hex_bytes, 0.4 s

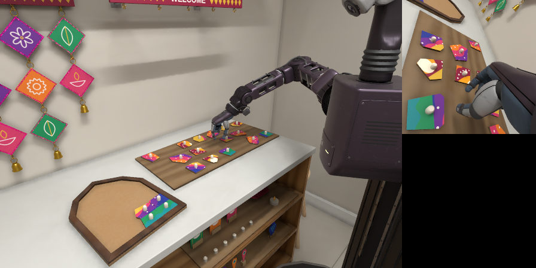R 67 425 927, -4 100 -1, -99 -4 -11, 15, tips 12 20 105, 13 58 106, 5 37 62, -8 34 55, -18 33 50. Base. Camera 1255, -1 40 91, 100 3 0

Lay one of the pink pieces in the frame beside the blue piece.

51166E7F680D819394D09800800800800800800800800800800800800800800800800800800
